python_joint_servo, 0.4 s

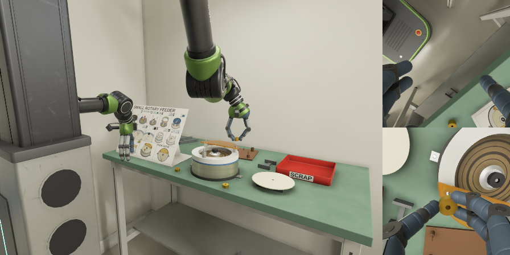R joints -20 29 64 -37 -90 -95, 631 -89 162, -2 4 -100, -39 92 4, 14, tips 0 -16 145, 12 14 146, -12 15 147. L joints 4 -29 118 -25 -56 -139, 329 274 102, 0 0 -100, 81 59 0, 88, tips 0 53 146, 12 -52 147, -12 -52 147. Torso joints 826. Base. Camera -274 -501 409, 79 58 -20, 59 -81 -1
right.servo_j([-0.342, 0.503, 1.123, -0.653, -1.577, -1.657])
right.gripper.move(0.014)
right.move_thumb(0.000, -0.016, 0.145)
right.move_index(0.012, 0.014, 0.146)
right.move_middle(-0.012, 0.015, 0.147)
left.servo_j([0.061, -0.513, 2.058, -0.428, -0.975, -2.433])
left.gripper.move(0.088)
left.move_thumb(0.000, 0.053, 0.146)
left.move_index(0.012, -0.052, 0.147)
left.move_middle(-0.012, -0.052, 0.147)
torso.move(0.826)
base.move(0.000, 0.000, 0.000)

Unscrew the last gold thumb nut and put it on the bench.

right.servo_j([-0.226, 0.432, 1.234, -0.505, -1.244, -2.235])
right.gripper.move(0.000)
right.move_thumb(0.000, -0.006, 0.141)
right.move_index(0.012, 0.007, 0.144)
right.move_middle(-0.012, 0.007, 0.143)
left.gripper.move(0.089)
left.move_thumb(0.000, 0.054, 0.146)
left.move_middle(-0.012, -0.052, 0.146)
